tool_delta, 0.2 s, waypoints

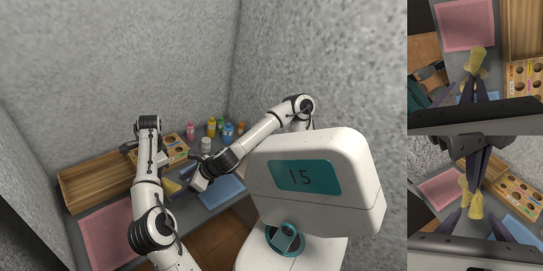R -65 720 524, -59 79 18, 29 0 96, 81. L -143 696 534, 0 100 0, -58 0 82, 8. Base. Camera 1666, 3 66 75, 100 -4 0

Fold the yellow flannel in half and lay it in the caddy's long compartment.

R500501514500500500500 L500500500500500500499 B500500500
